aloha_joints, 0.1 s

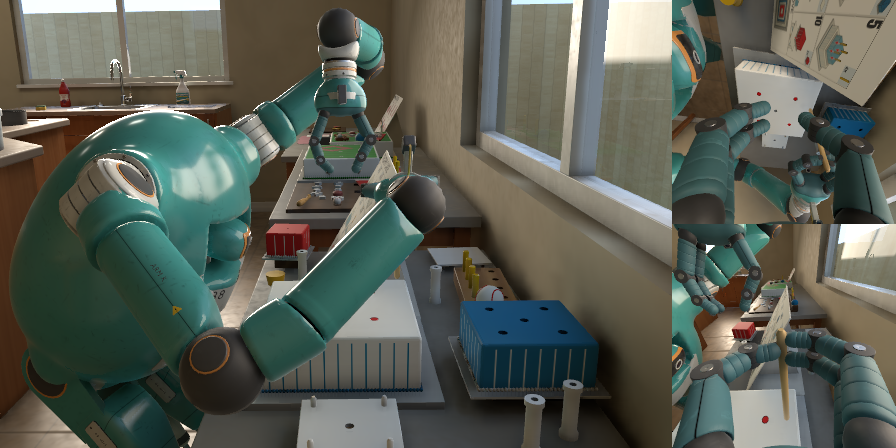R joints 76 48 -20 105 130 -64 41, 453 7 279, -26 96 -10, 96 26 1, 3, tips 0 -12 129, 12 9 130, -12 8 131. L joints 152 73 -75 126 -52 84 110, 340 75 301, 7 -20 -98, 93 36 0, 31, tips 0 25 146, 12 -23 146, -12 -23 146. Torso joints 340. Base. Camera 623 -939 474, -27 93 -26, 96 28 -2
[2.651, 1.270, -1.311, 2.197, -0.905, 1.462, 1.925, 0.24, 0.000, 0.025, 0.146, 0.012, -0.023, 0.146, -0.012, -0.023, 0.146, 1.320, 0.844, -0.348, 1.834, 2.264, -1.113, 0.714, 0.02, 0.000, -0.012, 0.129, 0.012, 0.009, 0.130, -0.012, 0.008, 0.131, 0.340, 0.000, 0.000, 0.000]

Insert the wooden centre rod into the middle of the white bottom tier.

[2.653, 1.269, -1.309, 2.195, -0.903, 1.465, 1.926, 0.24, 0.000, 0.025, 0.146, 0.012, -0.023, 0.146, -0.012, -0.023, 0.146, 1.210, 0.926, -0.278, 1.959, 2.345, -1.137, 0.703, 0.00, 0.000, -0.001, 0.122, 0.012, 0.000, 0.125, -0.012, -0.002, 0.125, 0.339, 0.000, 0.000, 0.000]
